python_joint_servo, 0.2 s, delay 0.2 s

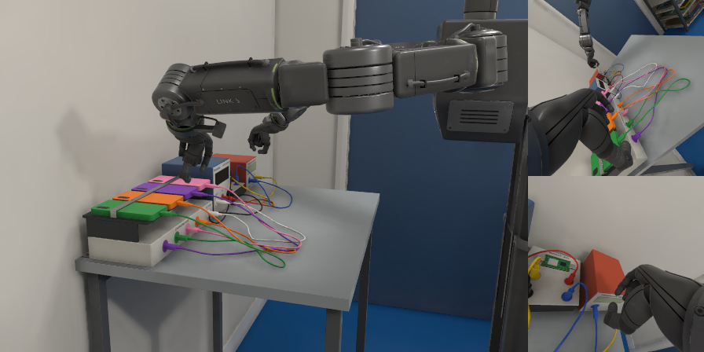R joints 92 46 -118 93 36 -63 107, 624 -298 948, 18 -5 -98, 81 -56 18, 6, tips 15 26 90, 15 53 92, 5 37 62, -8 34 56, -18 33 50. L joints 83 60 -88 73 128 -68 -91, 563 317 1022, 21 -6 -98, 1 100 -6, 36, tips 13 -6 95, 13 -73 96, 5 -37 62, -8 -34 55, -18 -33 50. Torso joints 782. Base. Camera 178 1184 1255, 27 -93 -24, -96 -28 1
right.servo_j([1.603, 0.806, -2.060, 1.615, 0.635, -1.094, 1.874])
right.gripper.move(0.006)
right.move_thumb(0.015, 0.026, 0.090)
right.move_index(0.015, 0.053, 0.092)
right.move_middle(0.005, 0.037, 0.062)
right.move_ring(-0.008, 0.034, 0.056)
right.move_little(-0.018, 0.033, 0.050)
left.servo_j([1.440, 1.050, -1.531, 1.279, 2.226, -1.190, -1.588])
left.gripper.move(0.036)
left.move_thumb(0.013, -0.006, 0.095)
left.move_index(0.013, -0.073, 0.096)
left.move_middle(0.005, -0.037, 0.062)
left.move_ring(-0.008, -0.034, 0.055)
left.move_little(-0.018, -0.033, 0.050)
torso.move(0.782)
base.move(0.000, 0.000, 0.000)

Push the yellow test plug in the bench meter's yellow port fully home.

right.servo_j([1.498, 0.758, -1.979, 1.395, 0.879, -1.211, 2.089])
right.gripper.move(0.007)
right.move_thumb(0.014, 0.025, 0.090)
right.move_index(0.014, 0.053, 0.091)
right.move_ring(-0.008, 0.033, 0.055)
left.servo_j([1.436, 1.048, -1.532, 1.275, 2.228, -1.189, -1.592])
left.gripper.move(0.038)
left.move_thumb(0.013, -0.004, 0.096)
left.move_index(0.013, -0.074, 0.097)
left.move_little(-0.017, -0.033, 0.050)
torso.move(0.784)
